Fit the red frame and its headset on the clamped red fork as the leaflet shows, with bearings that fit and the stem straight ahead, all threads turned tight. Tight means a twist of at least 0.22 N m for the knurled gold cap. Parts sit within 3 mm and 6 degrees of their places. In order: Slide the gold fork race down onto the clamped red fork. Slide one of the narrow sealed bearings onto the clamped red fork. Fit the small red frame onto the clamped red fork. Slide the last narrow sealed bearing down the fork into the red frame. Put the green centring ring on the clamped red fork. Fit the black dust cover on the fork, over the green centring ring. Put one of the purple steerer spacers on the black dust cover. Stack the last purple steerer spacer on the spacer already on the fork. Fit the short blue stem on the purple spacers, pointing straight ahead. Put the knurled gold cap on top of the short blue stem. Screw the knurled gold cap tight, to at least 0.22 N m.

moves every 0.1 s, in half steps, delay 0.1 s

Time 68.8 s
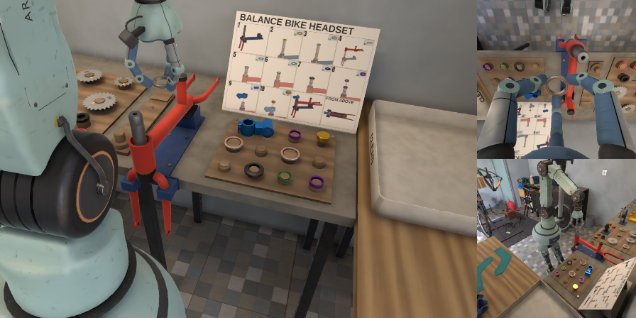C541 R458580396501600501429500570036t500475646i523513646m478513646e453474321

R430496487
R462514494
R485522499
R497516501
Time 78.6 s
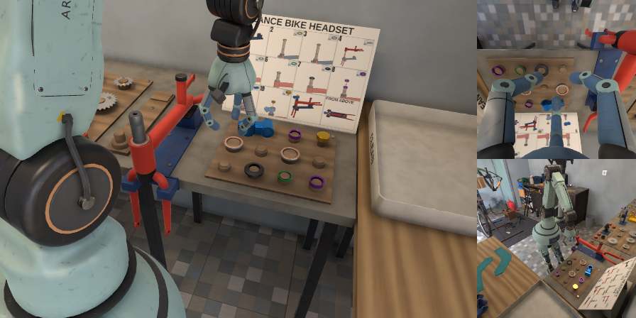C541 R504608396498600500429499570048t500467647i528516646m472516646e469482348

R599566506499500497500
R597568505
R591570505
R574568506
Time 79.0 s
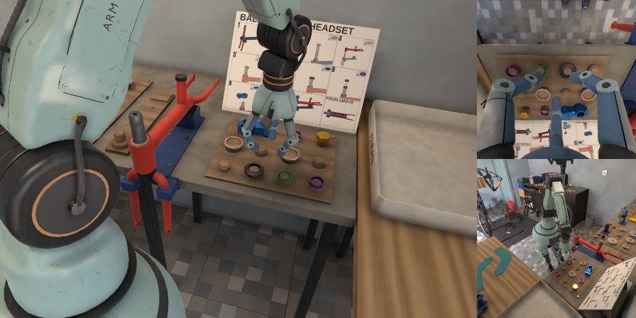C541 R525622397498600500429499570048t500467647i528516646m472516646e485493359

R556562504
R529548501
R510534501
R500518500
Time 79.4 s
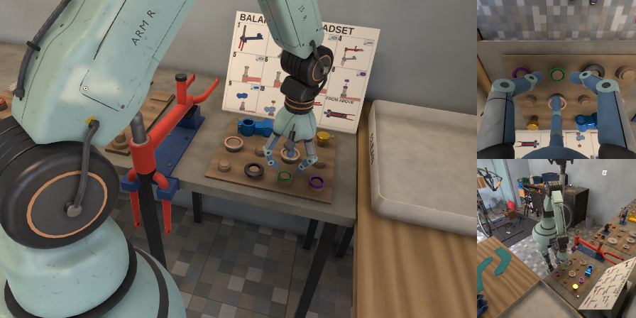C541 R533633397499600500429499570048t500467647i528516646m472516646e493501364

hold
hold
hold
hold
R497514503
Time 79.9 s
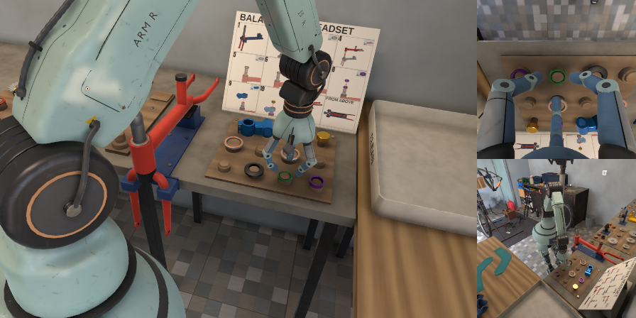C541 R532634397500600500429500570048t500467647i528516646m472516646e493501364

R496528507501500498500
R498534506
R497534503
R499530502
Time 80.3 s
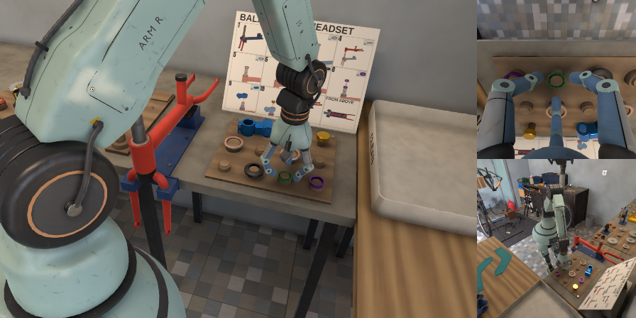C541 R532640398500600500429500570048t500467647i528516646m472516646e495505367

R500524500
R500512500
hold
hold
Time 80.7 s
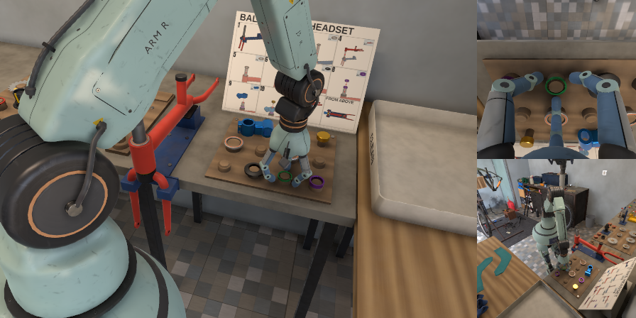C541 R532644398500600500429500570048t500467647i528516646m472516646e497507368

Rt500505500i492495501m509495501
hold
Rt500506500i496498500m504498500
Rt500505500i497498500m503498500
Rt500501499i498499499m503499499
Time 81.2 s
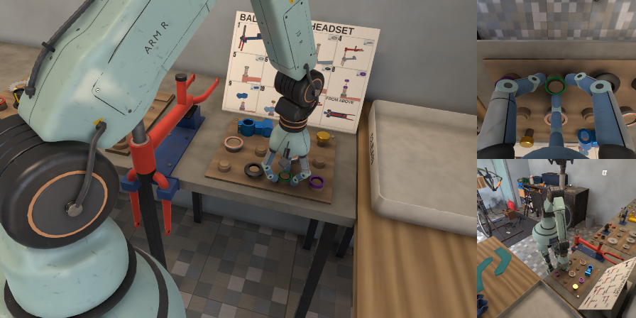C541 R532644398500600500429500570035t500473647i521512647m479512647e497507368

Rt500504498i492495497m508495497
Rt500508496i487493494m513493494
Rt500511496i486492493m514492493
Ri487493494
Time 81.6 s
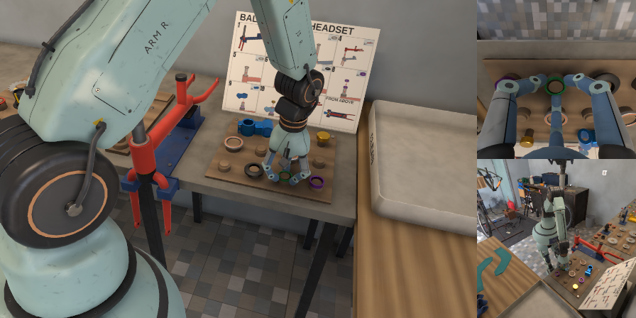C541 R532644398500600500429500570030t500475646i519510646m481511646e497507368

Rm513492494
hold
Rm513491494
hold
R500490500
R500470500
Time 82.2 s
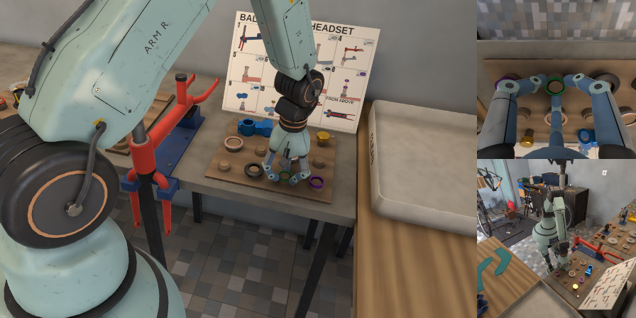C541 R532644398500600500429500570029t500475646i519511646m480511646e497507368

R488444498
R465418497
R440408497
R420414494
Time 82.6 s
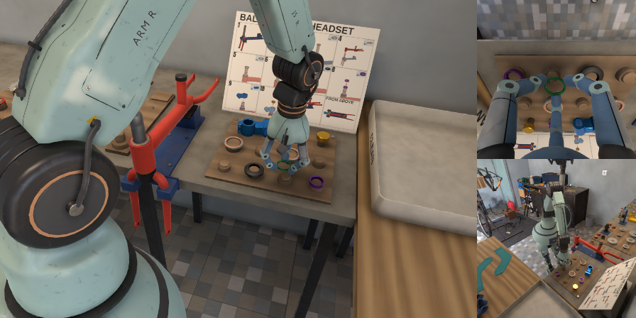C541 R527629398501600501429500570029t500475646i518511646m480511646e486495361

R407422494
R401430494i489492495
R397436493
R393438493
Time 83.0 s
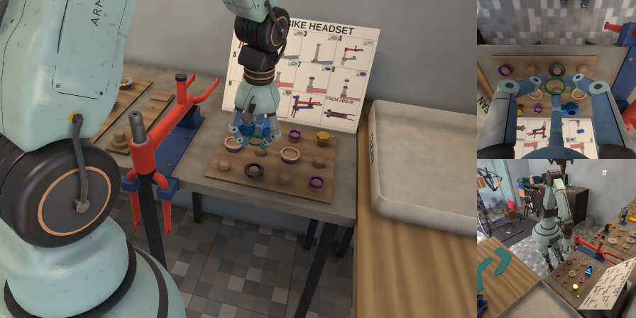C541 R506613397501600500429501570030t500475646i519510646m480511646e469483350

R391442493
R389446492
R388450494
R386452493
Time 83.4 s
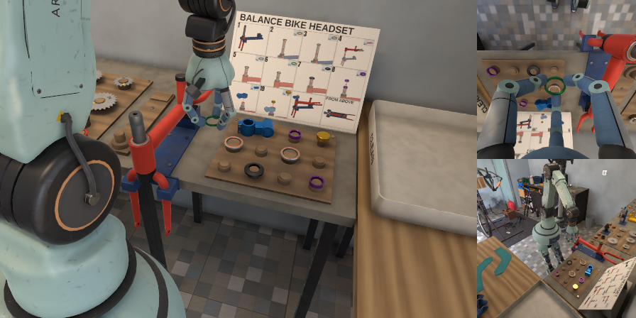C541 R482600396502600500429501570030t500475646i519510646m481511646e457477336

R386456493
R386460493m512490493
R398468495
R417482495
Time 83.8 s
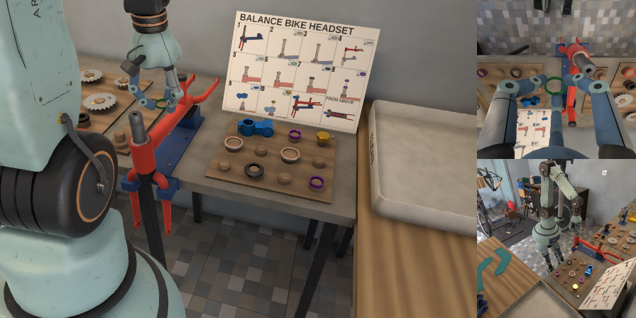C541 R458591395502600500429501570030t500475646i519510646m481510646e453475326

R444500498501500504500
R477516501
R495520503
hold
